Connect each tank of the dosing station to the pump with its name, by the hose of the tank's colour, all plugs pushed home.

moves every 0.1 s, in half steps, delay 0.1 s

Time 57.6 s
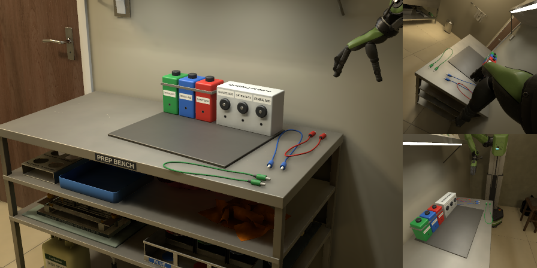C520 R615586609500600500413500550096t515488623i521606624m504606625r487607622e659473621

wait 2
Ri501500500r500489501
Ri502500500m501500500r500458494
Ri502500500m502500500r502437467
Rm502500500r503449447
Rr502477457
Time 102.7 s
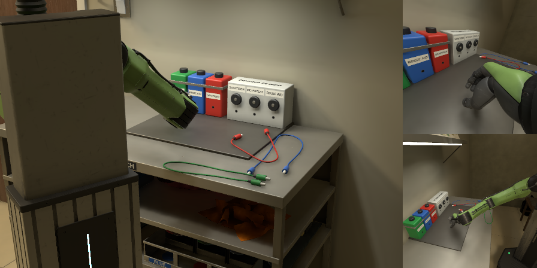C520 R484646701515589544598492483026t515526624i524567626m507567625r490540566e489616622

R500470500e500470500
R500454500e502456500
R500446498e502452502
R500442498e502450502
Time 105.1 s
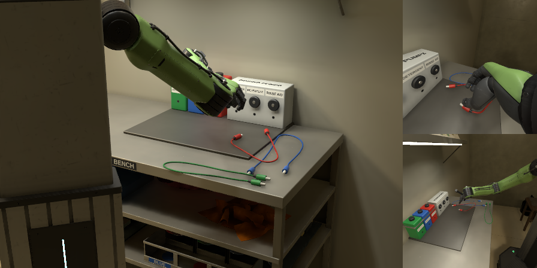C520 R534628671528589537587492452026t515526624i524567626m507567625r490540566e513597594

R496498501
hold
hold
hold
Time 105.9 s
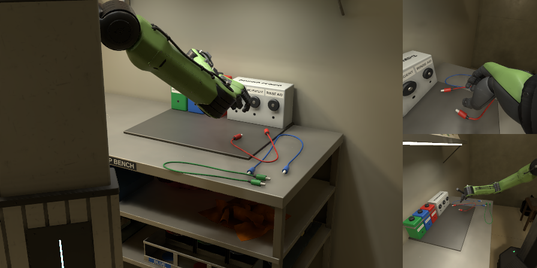C520 R536629668528589536587493450026t515526624i524567626m507567625r490540566e514598592

R464566472490502511500
R464554472488506510500
R472536475490506509500
R484518487493504505500
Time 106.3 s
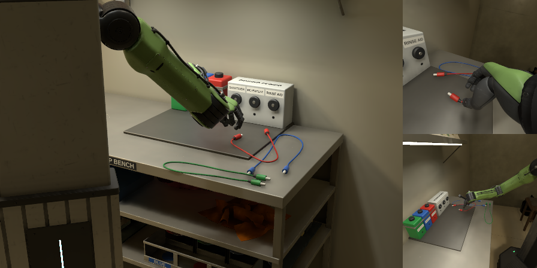C520 R529642663522593530586496450026t515526624i524567626m507567625r490540566e509604589

R493506495
hold
hold
R512498512496510501500
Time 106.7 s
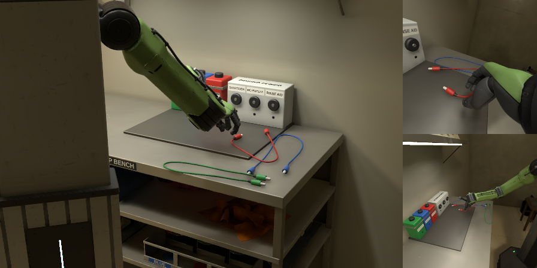C520 R527645661521594527585496448026t515526624i524567626m507567625r490540566e508606589

R524498524491518507500
R527500535488522510500
R526506537488524514500
R523524532489522516500
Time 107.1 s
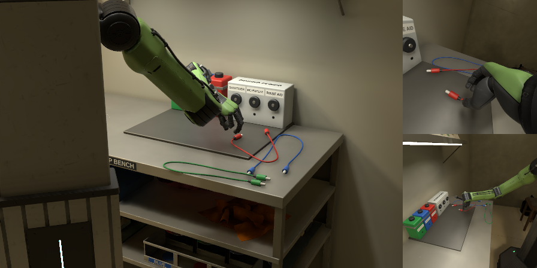C520 R531645665519596520580497440026t515526624i524567626m507567625r490540566e504604597

R518540527493514517500
R514544516498506512500
R509538508
R504522503
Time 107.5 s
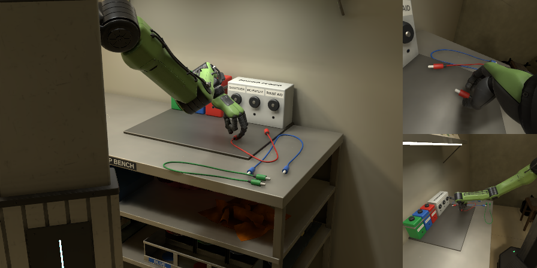C520 R535652671510599512573501431026t515526624i524567626m507567625r490540566e498600610

hold
Rm500501501
R500504500
Rm500502501
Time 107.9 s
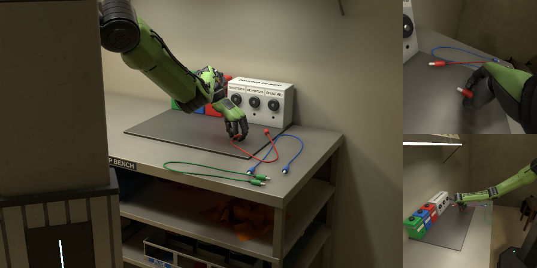C520 R535654671509599513573502431026t515526624i524567626m507567625r490540566e498600610

Rt500504500i500495500m500497501
Rt500505500m500496501
Rt500505500i500494500
R500504502t500505500i500494500m500495500
Rt500505500i500494500m500495500
